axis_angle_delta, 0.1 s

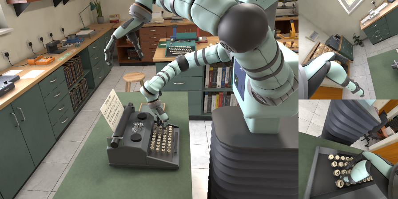R 410 -93 80, 17 -15 -97, -74 63 -22, 9, tips 13 24 105, 13 55 105, 5 36 62. L 469 240 544, 0 0 -100, -87 -50 0, 81, tips 13 10 103, 18 -89 104, 3 -90 105. Base. Camera 306 888 746, 14 -88 -46, -99 -12 -7

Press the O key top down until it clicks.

right position: 0.0 0.0 0.2; gripper: 0.9; thumb: 0.0 0.0 0.0; index: 0.0 0.1 0.0; middle: 0.0 0.0 0.0
left position: 0.0 0.0 0.0
base: 0.0 0.0 0.0
